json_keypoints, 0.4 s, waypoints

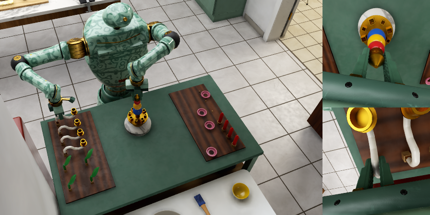R 373 -428 81, 0 0 -100, 100 0 0, 13. L 525 -28 246, 0 0 -100, 27 96 0, 26. Base. Camera 1548 -370 1509, -57 27 -78, 38 92 4
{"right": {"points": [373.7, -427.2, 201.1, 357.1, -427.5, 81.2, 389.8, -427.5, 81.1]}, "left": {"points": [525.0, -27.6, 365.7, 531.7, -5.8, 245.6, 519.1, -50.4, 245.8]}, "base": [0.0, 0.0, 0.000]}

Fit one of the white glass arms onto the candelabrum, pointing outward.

{"right": {"points": [373.0, -427.5, 220.4, 359.3, -427.8, 100.4, 386.0, -427.7, 100.3]}, "left": {"points": [524.5, -27.7, 366.1, 527.7, -18.4, 246.1, 522.1, -38.0, 246.1]}, "base": [0.2, -0.2, 0.000]}
